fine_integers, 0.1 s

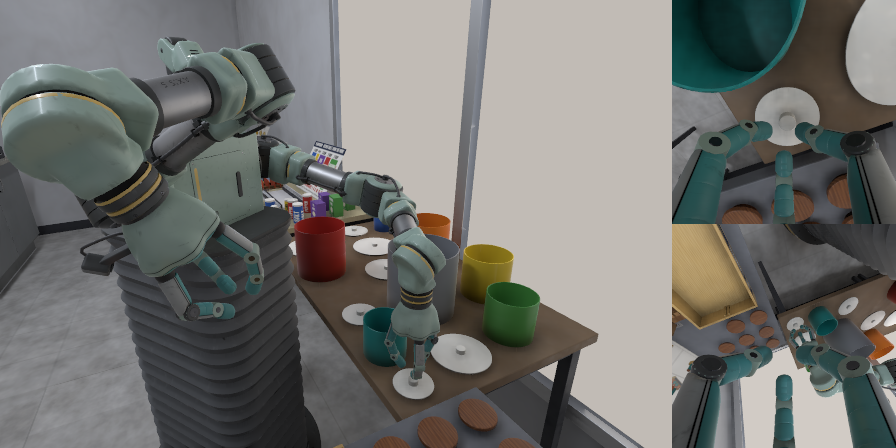R 429 -313 363, 17 47 -86, -14 88 45, 28, tips 0 -22 146, 19 11 147, -19 11 147. L 564 5 59, -1 0 -100, 50 87 0, 27, tips 0 21 146, 19 -11 147, -18 -11 146. Base. Camera 730 -588 589, -46 82 -34, 88 48 -3
42926,-31272,36330,-1382,28513,7104,2794,0,-2175,14645,1903,1119,14694,-1902,1122,14695,56401,466,5889,-8129,-30263,-40,2676,0,2110,14637,1885,-1091,14701,-1842,-1059,14609,0,0,0

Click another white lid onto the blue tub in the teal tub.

42921,-31210,36356,-1388,28521,7081,2852,0,-2174,14649,1928,1143,14705,-1928,1145,14707,56469,523,4239,-8141,-30333,-7,2684,0,2132,14645,1872,-1094,14705,-1803,-1057,14604,18,-13,-4
